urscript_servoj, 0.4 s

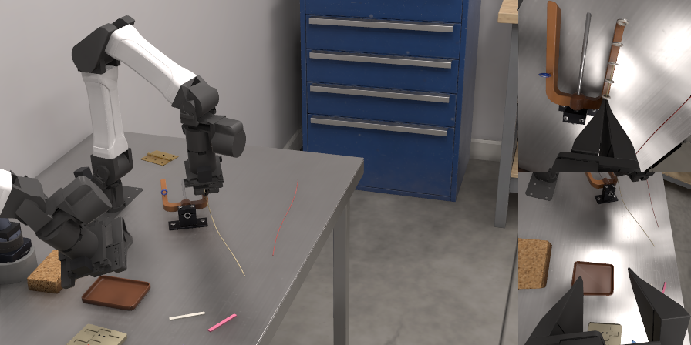R joints 37 -16 137 27 66 114, 249 -23 117, 15 63 -77, 91 22 35, 75. L joints 8 -1 121 62 97 -53, 286 324 58, -3 13 -99, 88 47 4, 1. Camera 996 -1205 914, -32 84 -44, 94 34 -4
servoj([0.6490, -0.2876, 2.3916, 0.4629, 1.1478, 1.9982]) # right
rq_move(0) # right
servoj([0.1469, -0.0099, 2.1184, 1.0825, 1.6966, -0.9317]) # left
rq_move(250) # left

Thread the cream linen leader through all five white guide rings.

servoj([0.1393, -0.0153, 2.1243, 1.0814, 1.6967, -0.9419]) # left
rq_move(165) # left
